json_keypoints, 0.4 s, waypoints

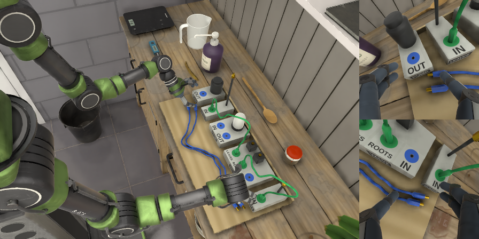R 622 -225 80, 53 -6 -85, 50 -78 37, 84, tips 0 -51 145, 12 50 147, -12 50 147. L 641 285 76, 71 -1 -71, -36 -86 -35, 85, tips 0 52 146, 12 -50 147, -12 -50 147. Base. Camera 259 -512 1099, 21 54 -81, 94 -35 2
{"right": {"points": [558.5, -216.8, 181.8, 595.7, -184.2, 60.9, 647.8, -265.0, 99.4], "thumb": [0.0, -50.7, 145.4], "index": [11.5, 50.2, 146.8], "middle": [-11.5, 49.8, 146.8]}, "left": {"points": [556.6, 285.7, 161.5, 622.4, 239.9, 58.0, 660.2, 330.1, 94.9], "thumb": [0.0, 51.6, 145.8], "index": [11.5, -49.9, 146.8], "middle": [-11.5, -50.4, 146.7]}, "base": [0.0, 0.0, 0.000]}

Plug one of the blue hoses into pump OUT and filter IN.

{"right": {"points": [571.5, -207.7, 178.3, 599.7, -200.5, 50.9, 644.2, -281.1, 98.2], "thumb": [0.0, -50.6, 145.7], "index": [11.5, 50.1, 146.9], "middle": [-11.5, 50.0, 147.1]}, "left": {"points": [562.4, 293.6, 162.7, 622.5, 263.8, 50.3, 655.0, 353.7, 92.4], "thumb": [0.0, 51.5, 145.8], "index": [11.5, -49.8, 146.9], "middle": [-11.5, -50.4, 146.8]}, "base": [-0.6, 0.0, 0.000]}
